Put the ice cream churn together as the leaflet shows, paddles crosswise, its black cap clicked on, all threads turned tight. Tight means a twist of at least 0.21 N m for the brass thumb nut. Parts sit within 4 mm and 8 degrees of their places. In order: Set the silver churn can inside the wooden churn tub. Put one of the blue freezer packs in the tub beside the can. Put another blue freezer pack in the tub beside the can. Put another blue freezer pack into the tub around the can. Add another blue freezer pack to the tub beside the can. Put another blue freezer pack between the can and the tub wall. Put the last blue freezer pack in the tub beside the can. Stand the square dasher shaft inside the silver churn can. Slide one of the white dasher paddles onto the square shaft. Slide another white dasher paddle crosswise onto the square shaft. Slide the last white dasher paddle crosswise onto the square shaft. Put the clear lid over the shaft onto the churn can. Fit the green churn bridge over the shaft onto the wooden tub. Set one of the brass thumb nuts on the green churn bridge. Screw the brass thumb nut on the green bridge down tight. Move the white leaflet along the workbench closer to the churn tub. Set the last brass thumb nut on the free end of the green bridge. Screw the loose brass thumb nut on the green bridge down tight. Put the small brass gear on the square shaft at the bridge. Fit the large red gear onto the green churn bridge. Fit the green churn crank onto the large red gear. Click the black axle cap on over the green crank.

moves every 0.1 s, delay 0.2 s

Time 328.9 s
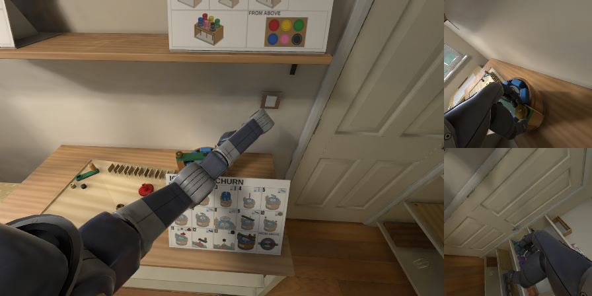C543 R619580280539591516552464577040t515519625i521575626m504574625r488574622l473577610e616584192 L510637388500600500588500452034t515477624i524428625m507428625r490460563l478460558e482596317

Lt500496500i500504500m500504500r500500502l501501502
hold
L499499500i500504500m500504500
Lt500497500i500504500m500504500
Li500505500m500504500
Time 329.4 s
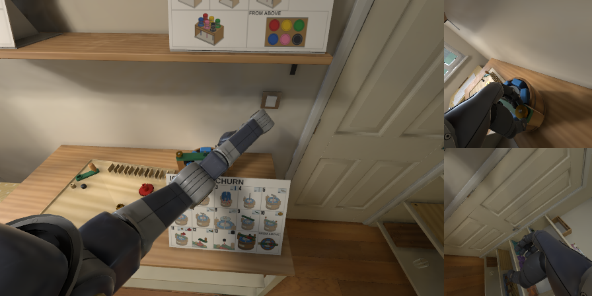C543 R619580280539591516552464577040t515519625i521575626m504574625r488574622l473577610e617584192 L510637388500600500588500452027t515474624i524432625m507432625r490460566l479461560e482596317

Lt500500501i500499500m500505500
L499500500t501490497i499505498m499504498r500500499l500500499
L499500500t502477492i498511496m499509495r500500497l500500497
L499499500500503500500t503475491i498512496m499510495
L498499500500507500500t503479493i498510497m500509496r500500497l501500497
L498499500500510500500t502479493i498511497m500510497r500500497l501499497
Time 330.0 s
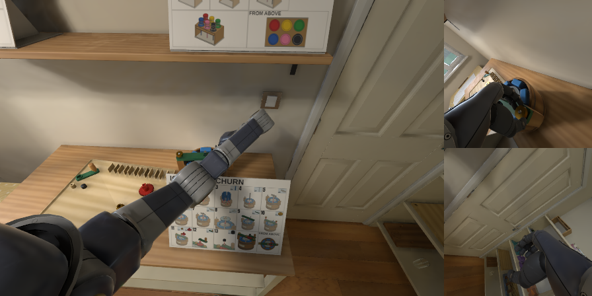C543 R619580280539591516552464577040t515519625i521575626m504574625r488574622l473577610e617584192 L510638389500600500588500452022t515472624i524434625m506435624r490460565l479461559e482596317

L498499500501512500500t502476492i499513497m500511496
L498499500501513500500t502472490i499515496m500512495r500500497l500500498
L499499500500512500500t502469487i498515495m500514494r500499497l500500498
L499499500500512500500t501469487m500513494l500500498
L499499500500512499500r500499498l500499498
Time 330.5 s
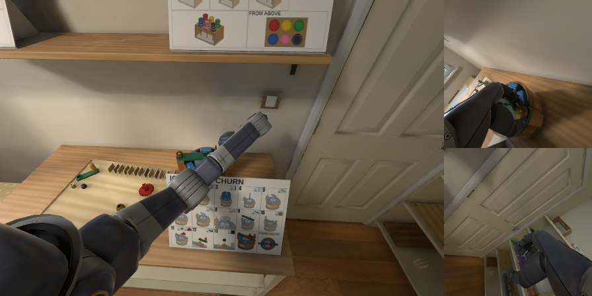C543 R619580280539591516552464577040t515519625i521575626m504574625r488574622l473577610e617584193 L510638389499600500577501436020t517471624i524436625m505436624r490460560l479460554e477601316

L499499500500510499500t500470487
hold
Li498515495r499499499l500499499
hold
Lt498470488r500499499
